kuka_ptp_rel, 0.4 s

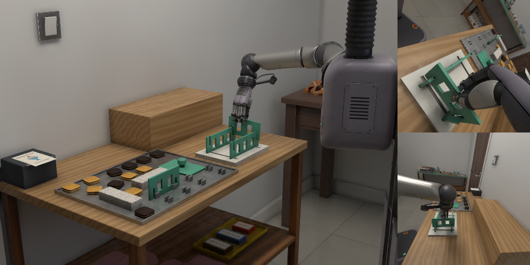R joints 141 88 27 72 -54 -82 -99, 380 -478 903, -1 -11 -99, 25 96 -11, 0, tips 14 33 105, 16 47 103, 3 45 102, -11 57 102. Torso joints 766. Base. Camera 143 1312 1421, 21 -93 -30, -98 -21 -1

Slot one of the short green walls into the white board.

PTP_REL {A1 -0.39, A2 -0.01, A3 -0.29, A4 -0.22, A5 0.29, A6 0.40, A7 -0.55}
